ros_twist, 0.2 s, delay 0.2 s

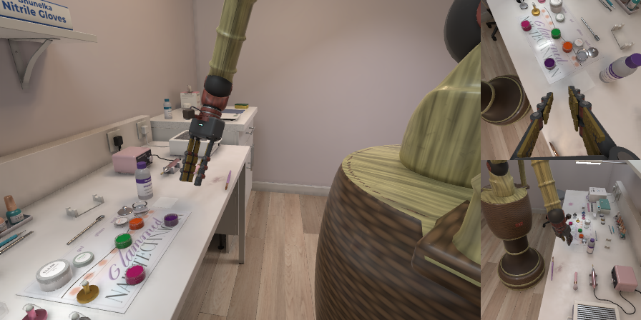R 576 157 84, -13 41 -90, 94 33 1, 34. Camera -33 423 373, 77 -55 -34, -58 -82 0

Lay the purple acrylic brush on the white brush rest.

twist: {linear: {x: 0.066, y: -0.146, z: -0.008}, angular: {x: -0.31, y: -0.19, z: 0.58}}
gripper: {position: 0.034}
